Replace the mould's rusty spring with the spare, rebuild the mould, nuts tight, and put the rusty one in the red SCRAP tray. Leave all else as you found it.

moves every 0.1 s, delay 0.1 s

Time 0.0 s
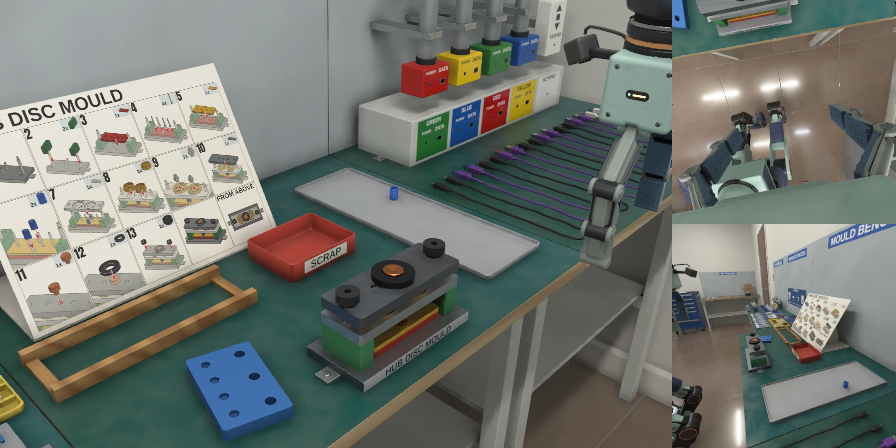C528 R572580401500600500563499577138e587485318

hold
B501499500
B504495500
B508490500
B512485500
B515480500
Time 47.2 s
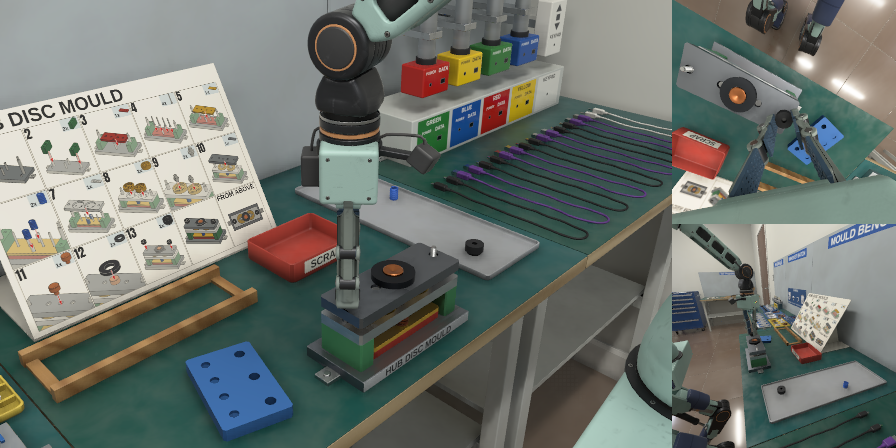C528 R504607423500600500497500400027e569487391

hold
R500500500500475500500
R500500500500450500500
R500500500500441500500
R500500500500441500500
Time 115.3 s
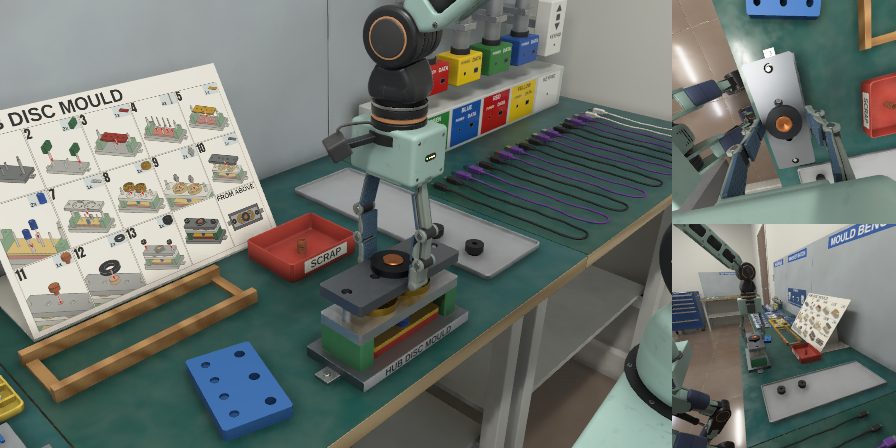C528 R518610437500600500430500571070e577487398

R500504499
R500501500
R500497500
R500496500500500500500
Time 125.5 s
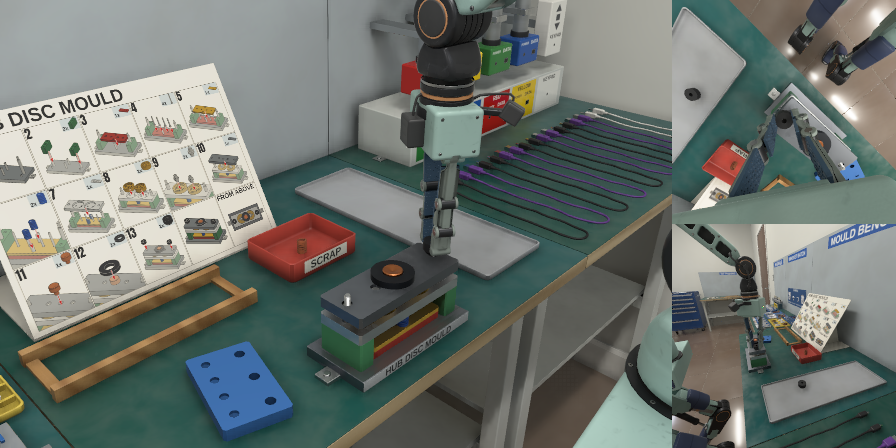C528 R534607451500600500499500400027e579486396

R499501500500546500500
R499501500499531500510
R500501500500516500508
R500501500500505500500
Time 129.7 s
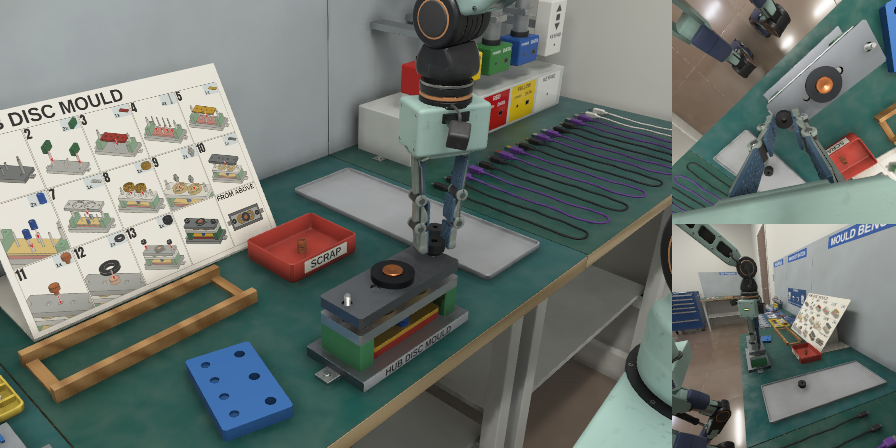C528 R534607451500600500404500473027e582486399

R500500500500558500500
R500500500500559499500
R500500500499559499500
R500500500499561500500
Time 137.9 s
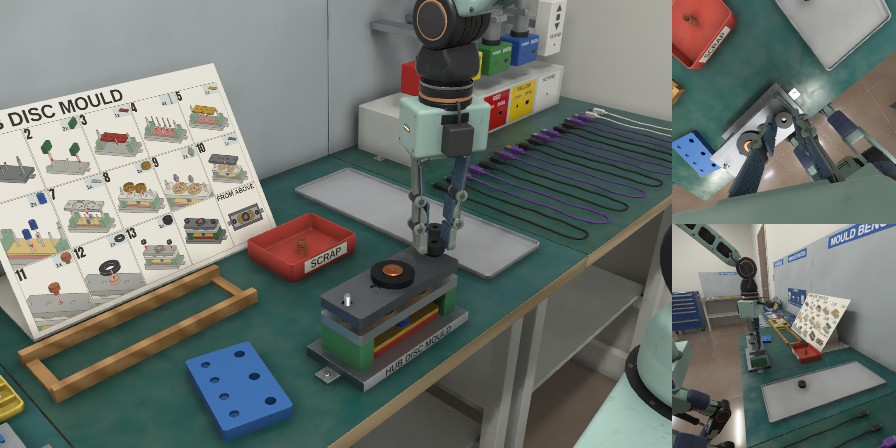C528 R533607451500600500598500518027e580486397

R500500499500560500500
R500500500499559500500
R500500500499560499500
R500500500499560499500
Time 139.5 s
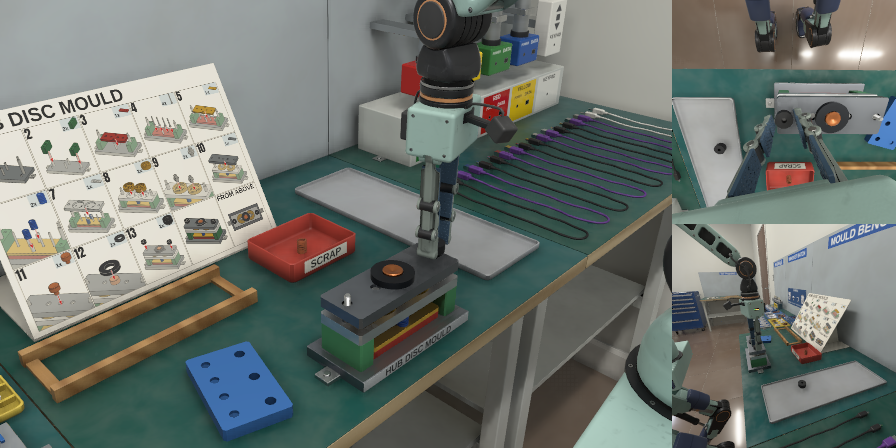C528 R534607451500600500453500411035e579486396

R500500500500444500500
R500500500500444500500
R499500500500443501500
R500500500500444501500
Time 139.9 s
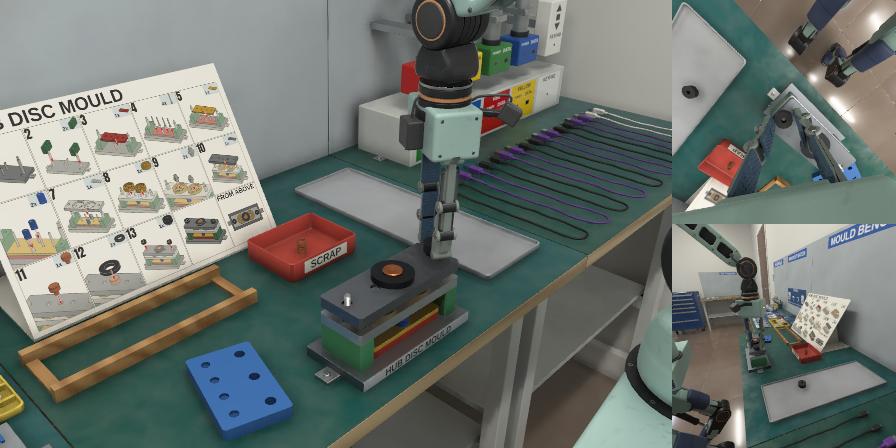C528 R533607451500600500544500410035e579486397

R500500500500444501500
R500500500500444500500
R500500500500444500500
R500500500500443500500
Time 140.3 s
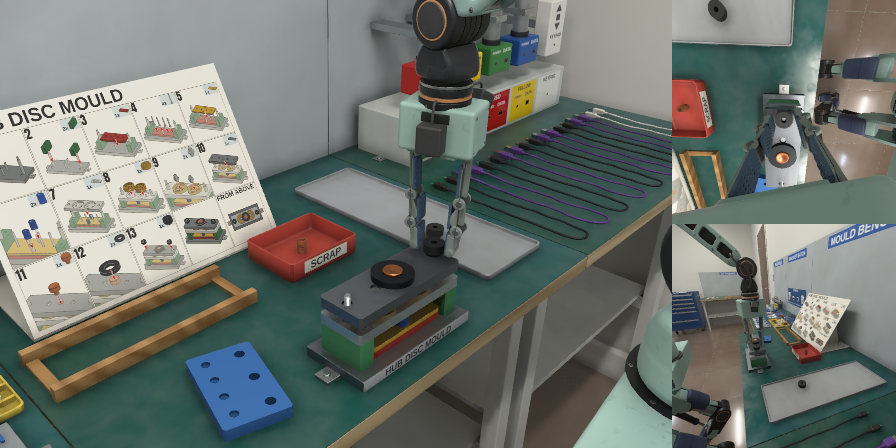C528 R534607451500600500593500463035e580486397

R500500500500444501500
R500500500500443501500
R500500500500443500500
R500500500500444500500
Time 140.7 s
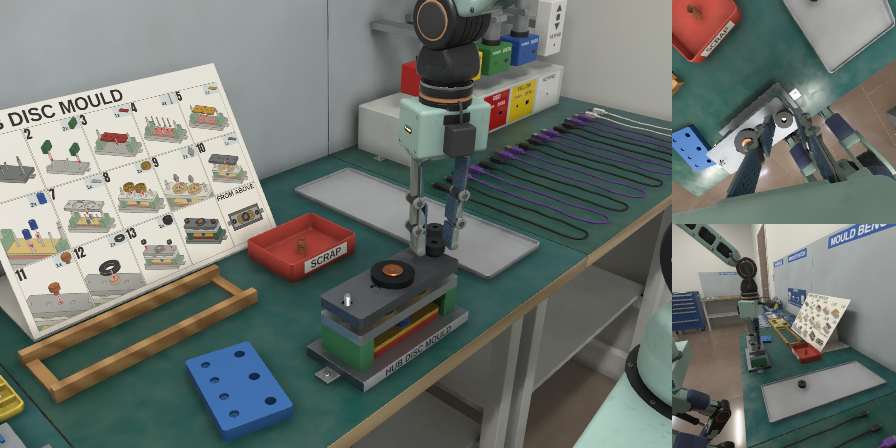C528 R534607451500600500584500554035e580486398

R500500500500445500500
R500500500500445501500
R500500500500444501500
R500500500500443500500
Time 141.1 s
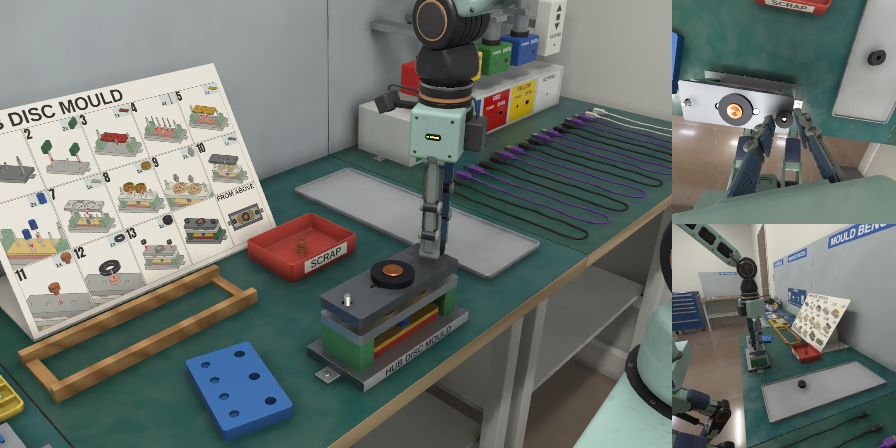C528 R534607451500600500517500599035e581486398

R500500500500443500500
R500500500500444500500
R500500500500443501500
R500500500500447501500
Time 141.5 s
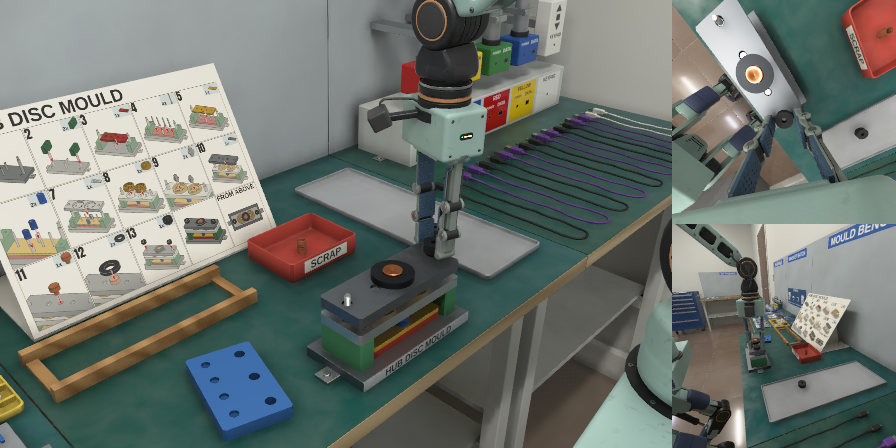C528 R533607451500600500445500584035e581486398

R500500500500460500500
R500500500501475500483
R500500500500488500500
R500500500500496500500
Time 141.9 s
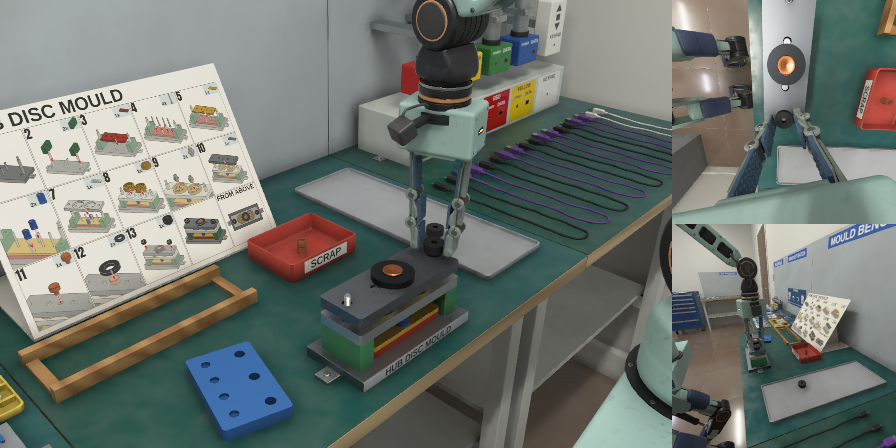C528 R533607451500600500410500544028e581486399

R500500500
hold
hold
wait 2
R500500500500524500500
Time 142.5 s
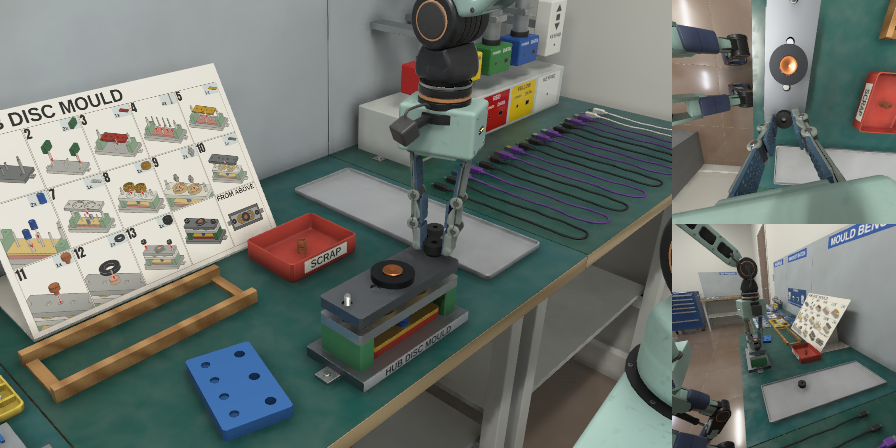C528 R533607451500600500410500544027e581486399

R500500500500547500500
R500500500500556500500
R500500500500556500500
R500500500500557500500
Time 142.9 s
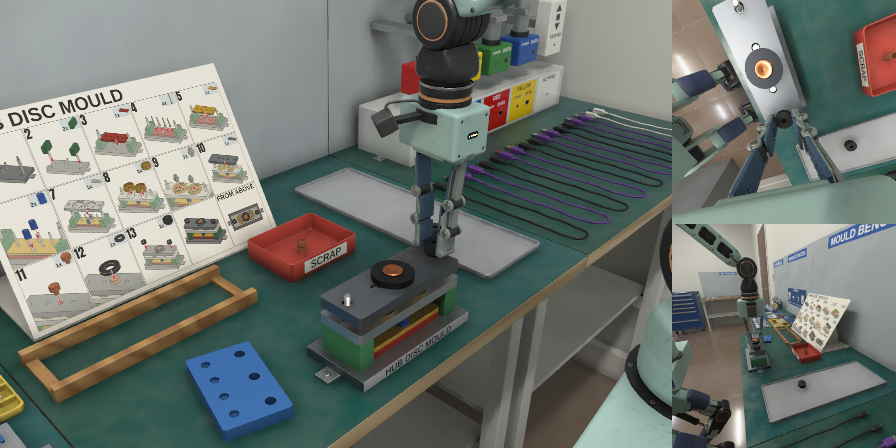C528 R533607451500600500446500584027e581486398

R500500500500556499500e502500501
R500500500500556499500
R500500500500556500500
R500500500500557500500
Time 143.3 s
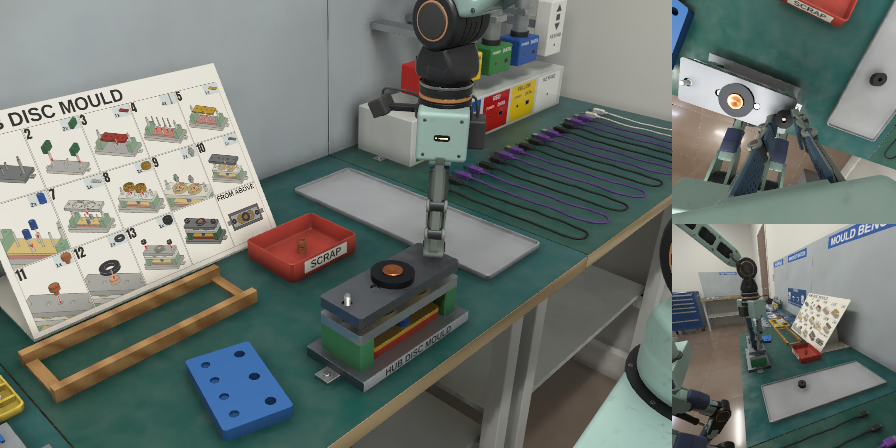C528 R533607451500600500527500596027e581486398

R500500500500556500500
R500500500499556500500
R500500500499557499500
R500500500499557499500
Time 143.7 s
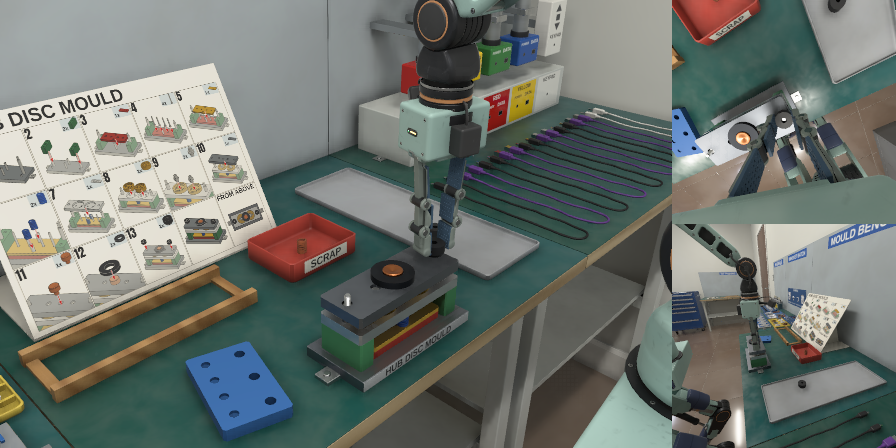C528 R533607451500600500594500535027e580486397

R500500500500557500500
R500500500500556500500
R500500500500557499500
R500500500500557499500
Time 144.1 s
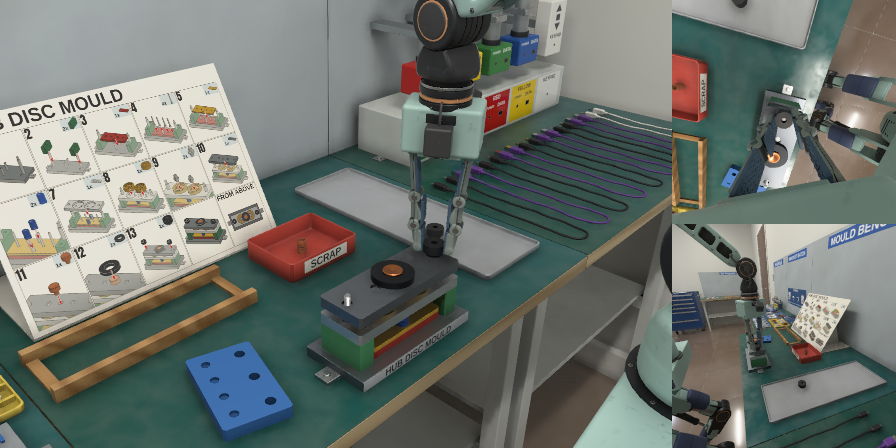C528 R534607451500600500593500462027e580486397

R500500500500556499500
R500500500499556499500
R500500500499557500500
R500500500499557500500
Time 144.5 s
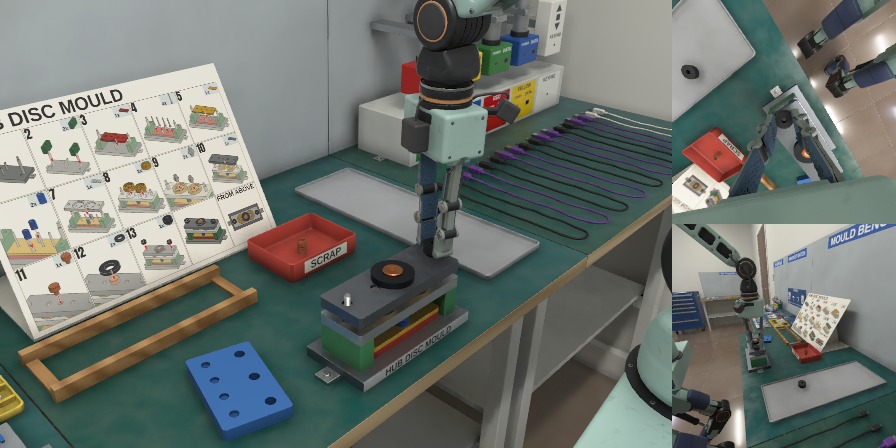C528 R534607451500600500533500406027e579486396

R500500500499553500500
R500500500499540500500
R500500500499525500510
R500500500499513500508
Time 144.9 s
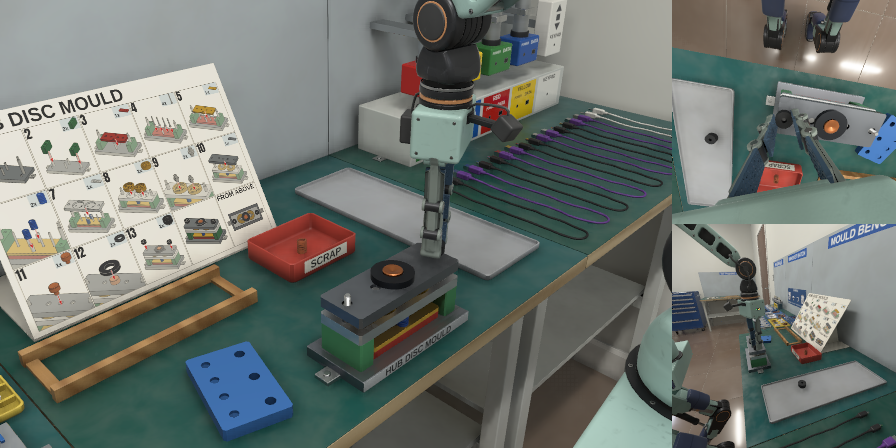C528 R534607451500600501457500410027e579486396

hold
hold
hold
hold
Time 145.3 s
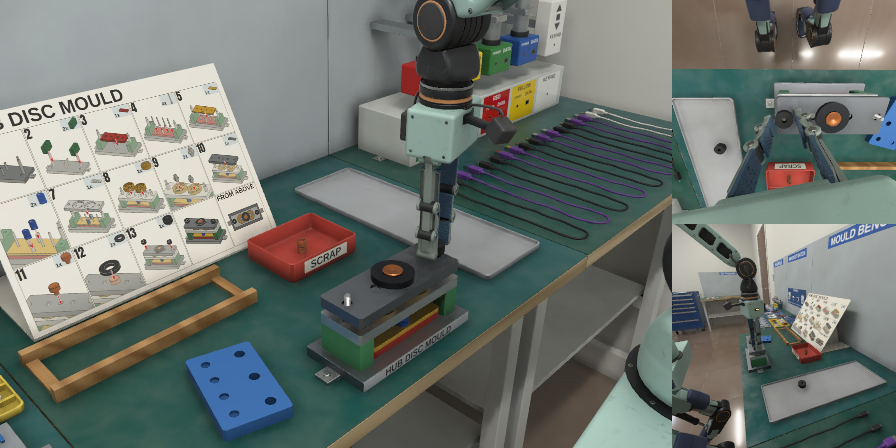C528 R534607451500600500450500413035e579486396

R500500500500476500500
R500500500500453500500
R500500500500444500500
R500500500500444501500
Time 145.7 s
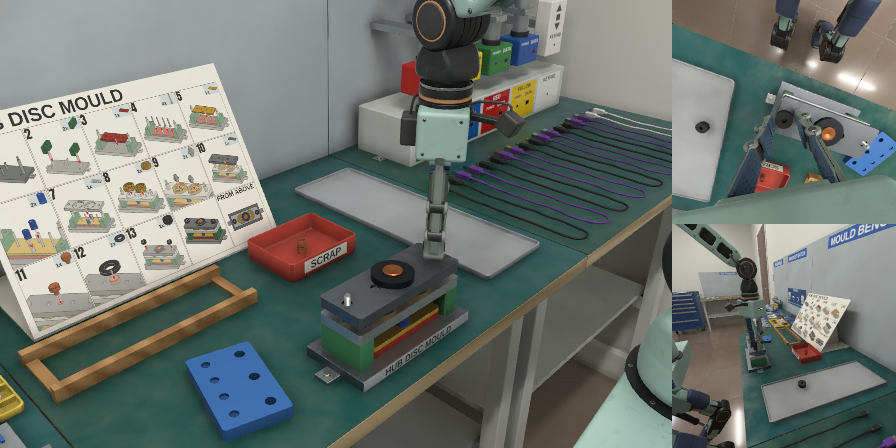C528 R534607451500600500492500400035e579486396

R500500500500443501500
R500500500500443500500
R500500500500444500500
R500500500500443501500
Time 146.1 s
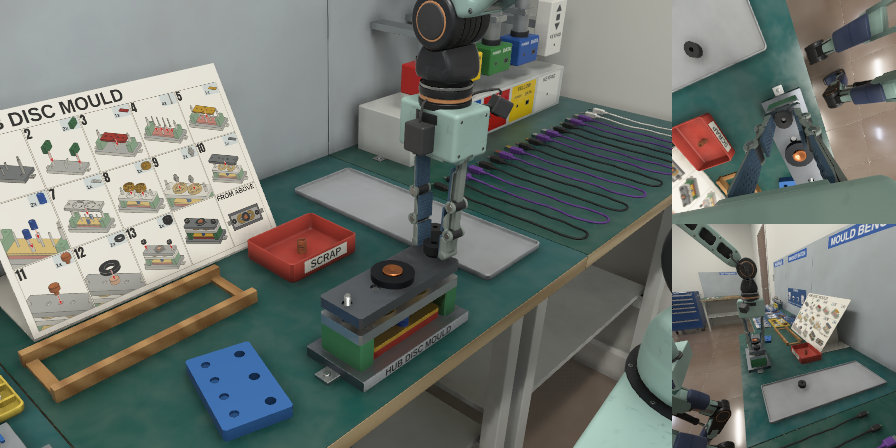C528 R534607451500600500569500428035e579486397

R500500500500443501500
R500500500500444500500
R500500500500444500500
R500500500500444500500
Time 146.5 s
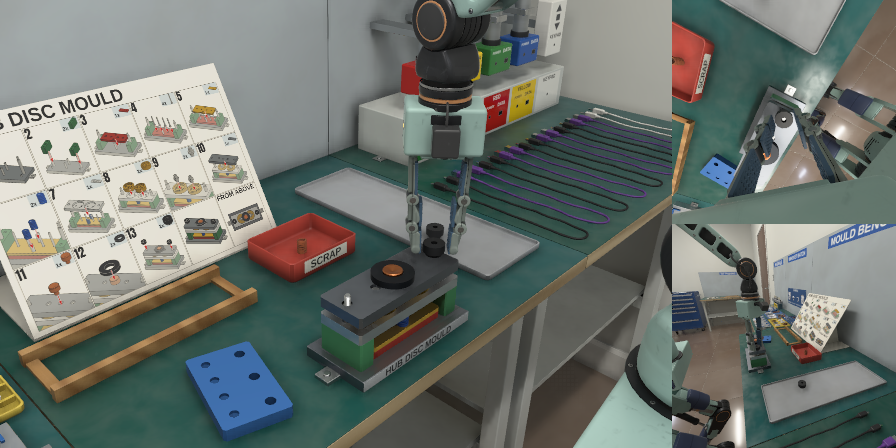C528 R534607451500600500600500505035e580486397

R500500500500444501500
R500500500500444501500e505500503
R500500500500444500500
R500500500500443500500
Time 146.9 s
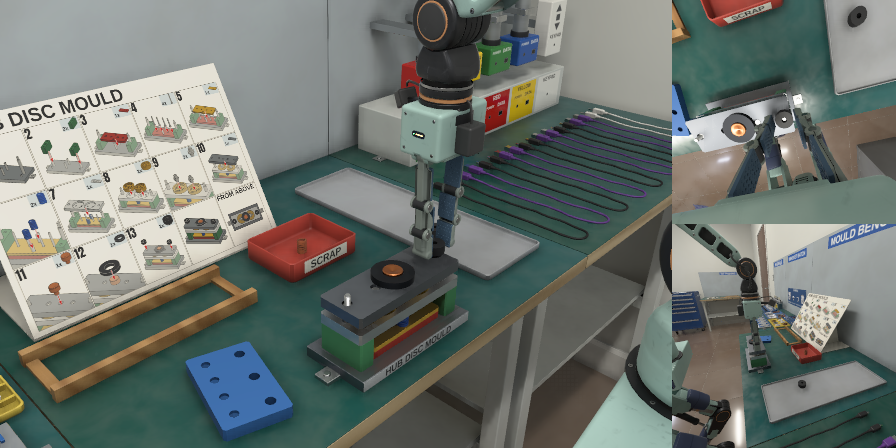C528 R534607451500600500563500577035e581486398

R499500500500443501500
R500500500500443501500
R500500500501444500500
R500500500501444500500
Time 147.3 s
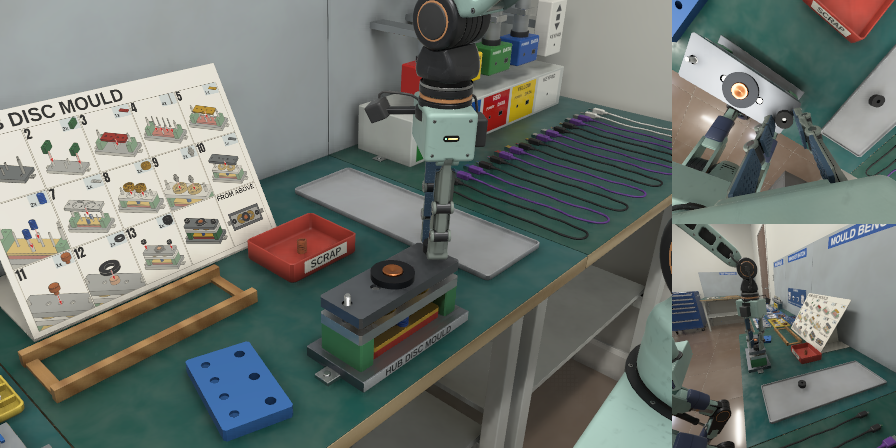C528 R533608451500600500473500596035e581486399

R500499500500444500500
R501500500500446500500
R500500500500459500500
R500500500500475500483
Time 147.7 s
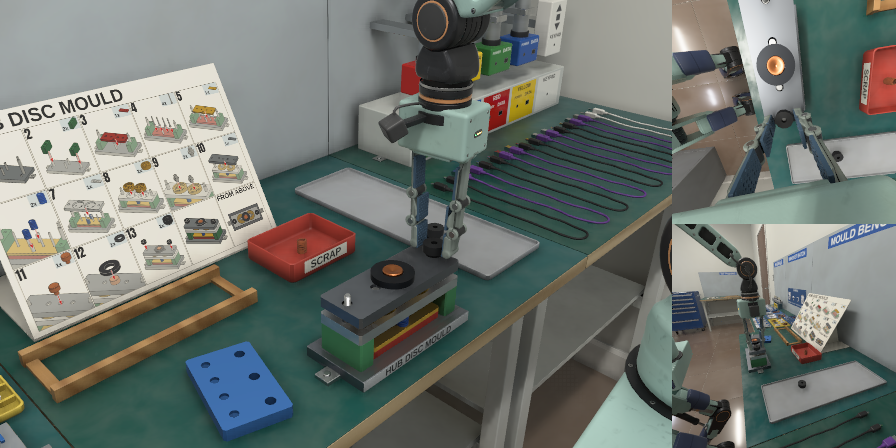C528 R534607451500600500418500557035e582486399

R500500500500488500500
hold
hold
hold
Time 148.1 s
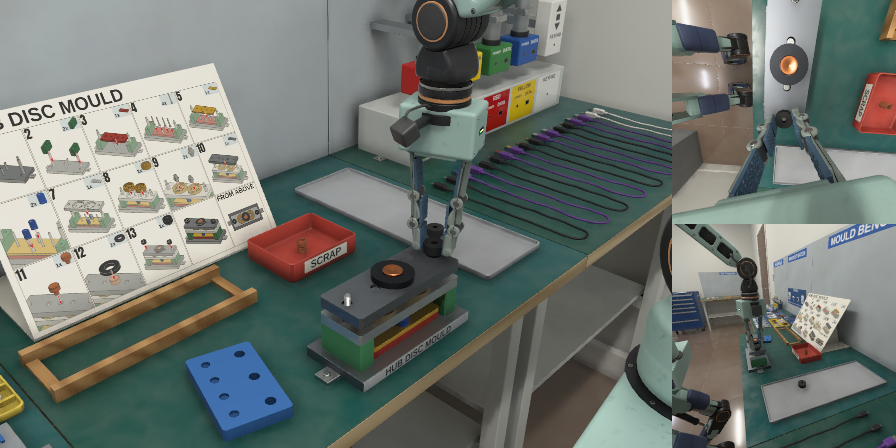C528 R533607451500600500410500543027e582486399

hold
hold
hold
R500500500500523500500
R500500500500546500500
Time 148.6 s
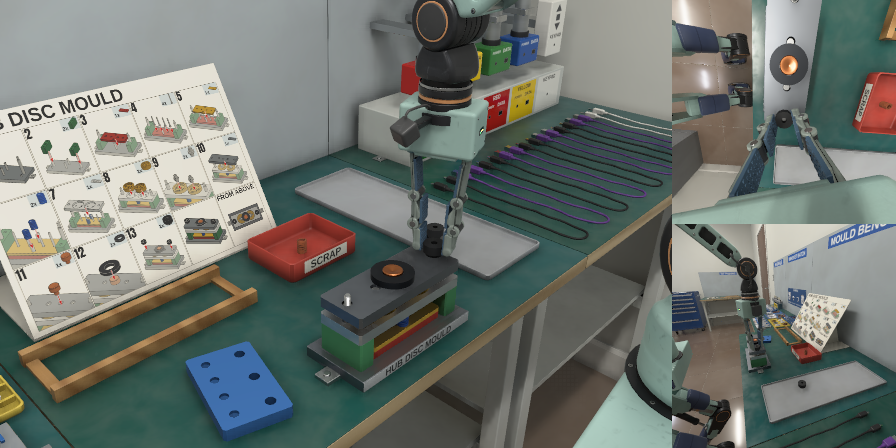C528 R533607451500600500411500546027e582486399

R500500500500555500500
R500500500500556500500
R500500500500556500500
R500500500500555500500
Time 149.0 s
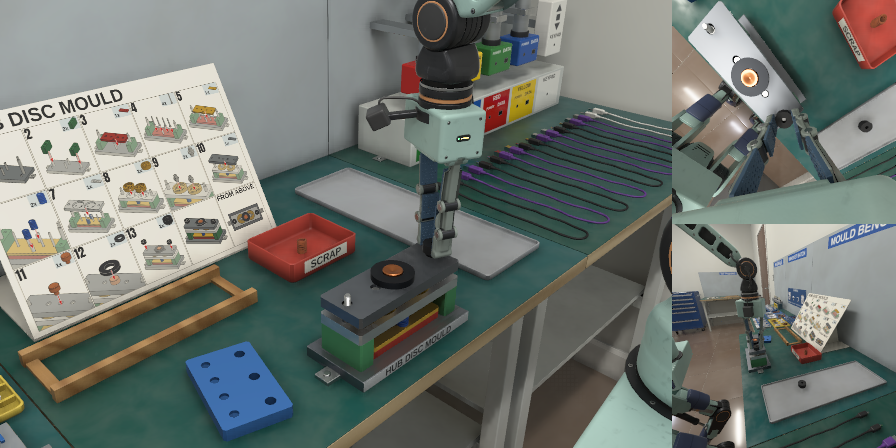C528 R533607451500600500473500596027e581486398

R500500500500555500500
R500500500499556500500
R500500500499555500500
R500500500499555500500
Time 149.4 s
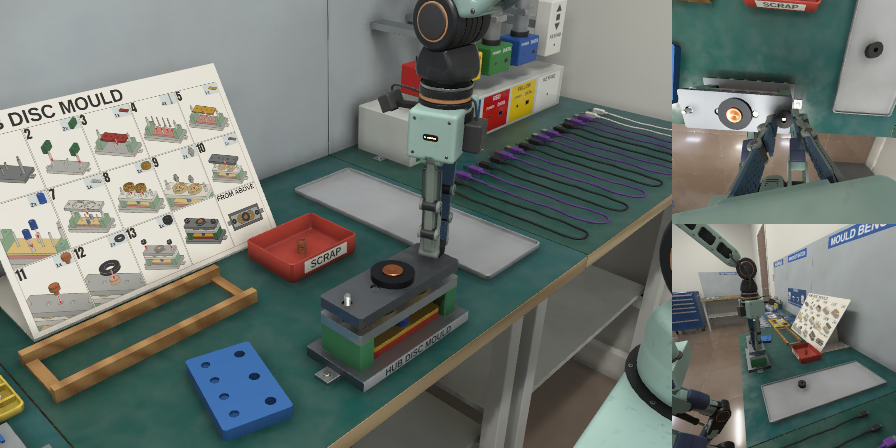C528 R534607451500600500553500585027e581486398

R500500500499556500500
R500500500499556500500
R500500500499555500500
R500500500499555500500
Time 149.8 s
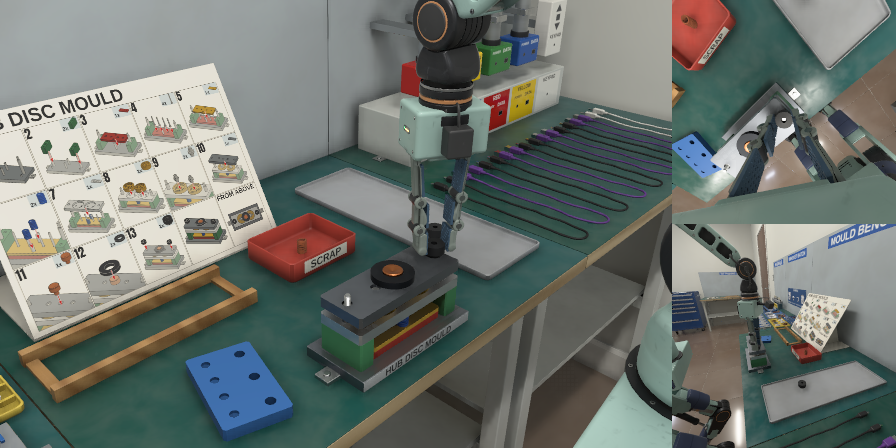C528 R534608451500600500600500507027e580486397

R500500500499555500500
R500500500499556500500
R500500500500555500500
R500500500500555499500
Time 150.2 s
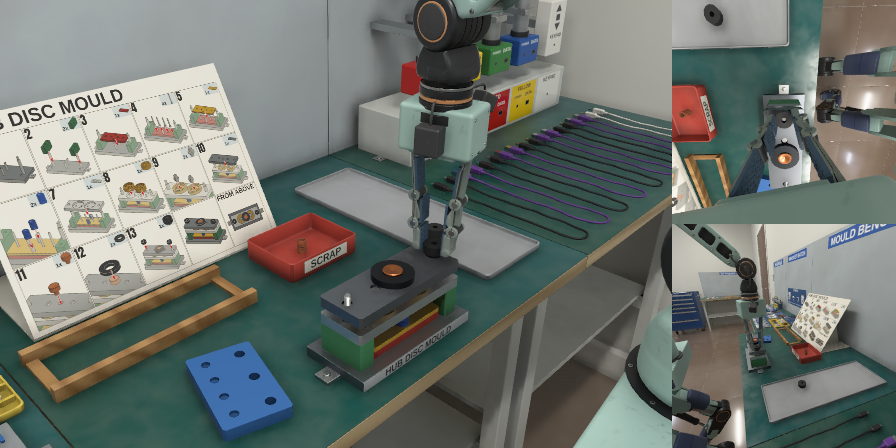C528 R534608451500600500580500440027e580486397

R500500500499556499500
R500500500499552500500
R500500500499533500500
hold
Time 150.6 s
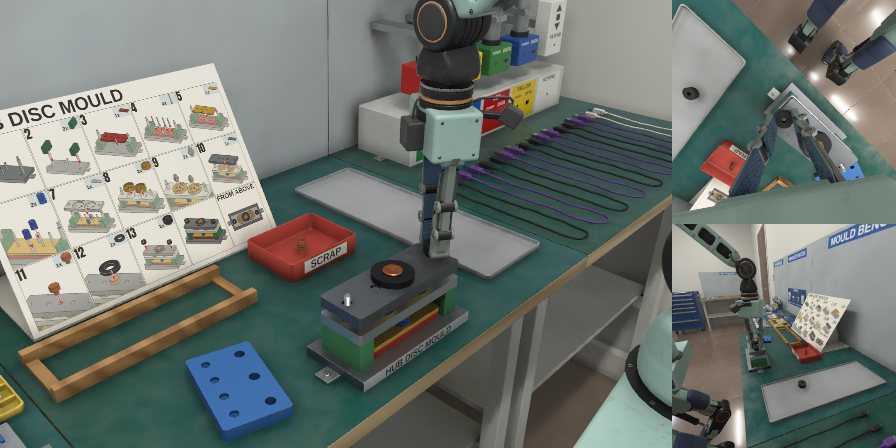C528 R534608451500600500513500401027e579486396

hold
hold
R500500500499500500512
hold
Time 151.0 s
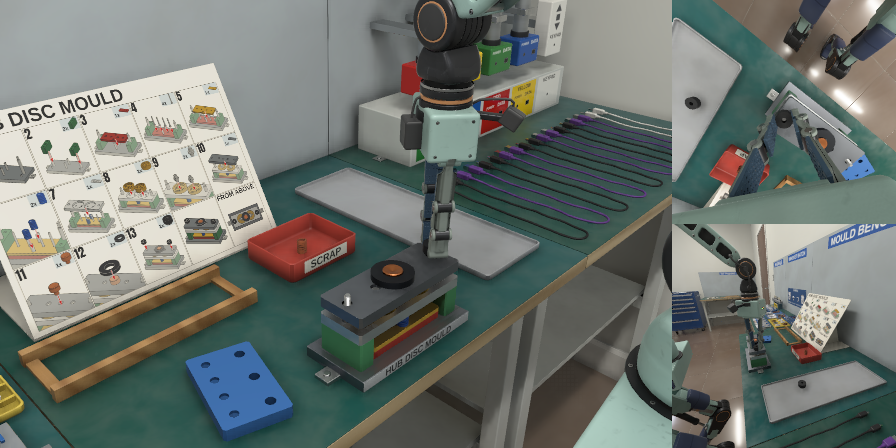C528 R534608451500600500512500401027e579486396

hold
hold
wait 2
R500497500
R500492500
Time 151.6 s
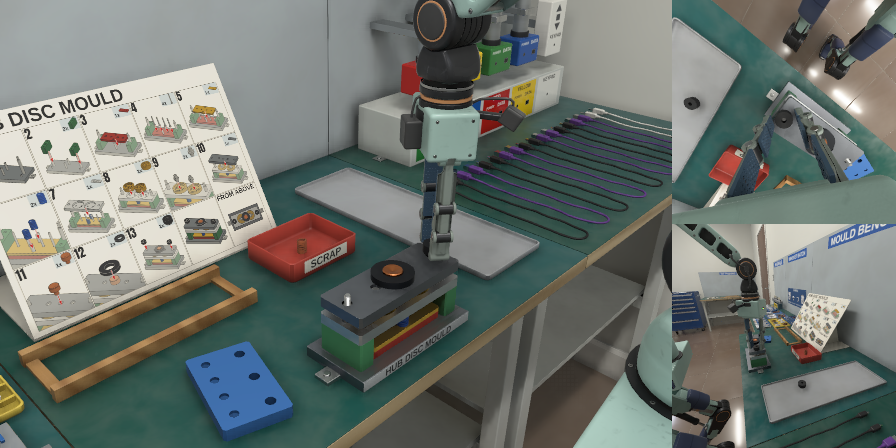C528 R534608451500600499512500401039e579486396

R500487500
R500486501500498500503
R501488507500489500500
R502492515500477500500
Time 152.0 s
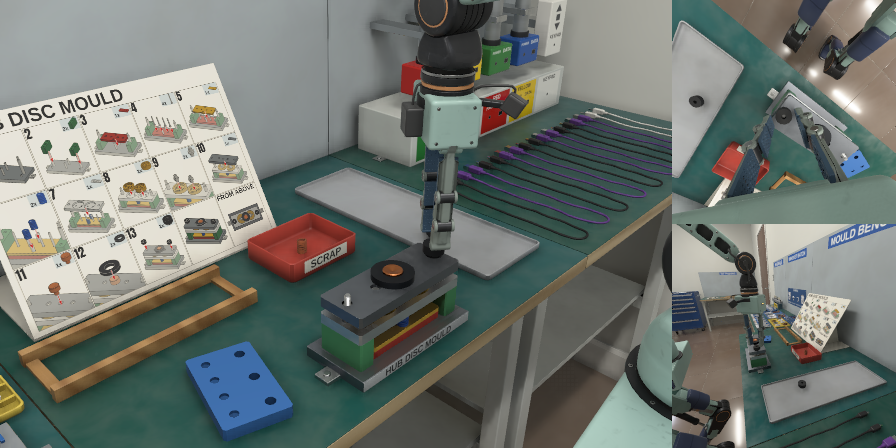C528 R534603451500600500513500401039e580486394

R504499526500463500500
R505505534500453500500e494505525
R506510538501448500500e495507531
R507512538501447501500
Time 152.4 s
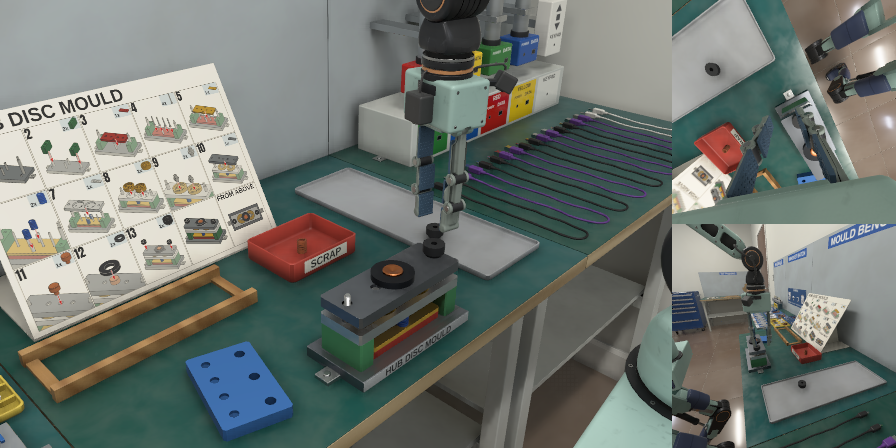C528 R535602462500600499559499420042e579487400

R506513537501446501500
R506515537501446500500
R506516537501445500500
R506516537500446500500
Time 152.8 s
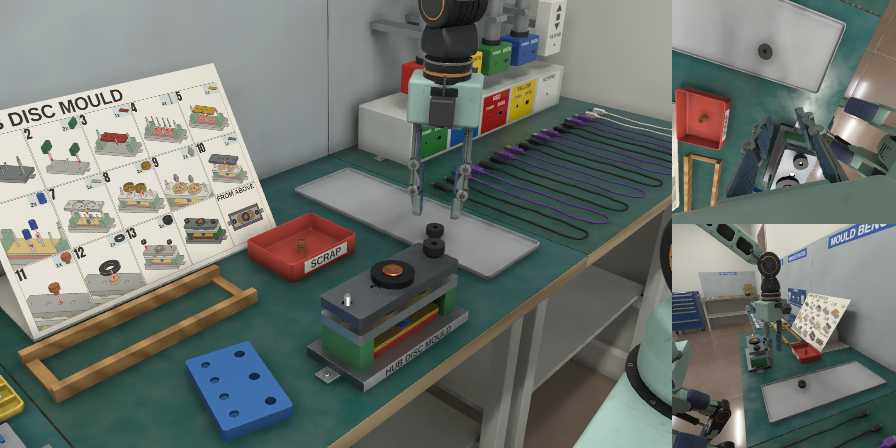C528 R538608480500600500600500497042e577493418

R506517536501446501500
R505518535501447501500
R505518532501449500500
R505518529501453500500
